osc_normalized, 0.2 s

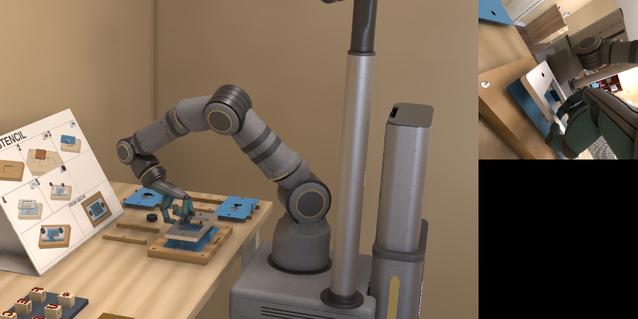R 351 14 893, -17 30 -94, -98 5 19, 1, tips 14 29 90, 16 47 92, 6 37 53. Base. Camera -216 1600 1549, 25 -93 -28, -96 -27 4

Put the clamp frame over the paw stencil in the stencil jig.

[0.001, -0.005, -0.033, 0.005, 0.008, -0.005, 1.00, 0.000, 0.000, 0.000, 0.000, 0.000, 0.000, 0.000, 0.000, 0.000, 0.000, 0.000, 0.000]
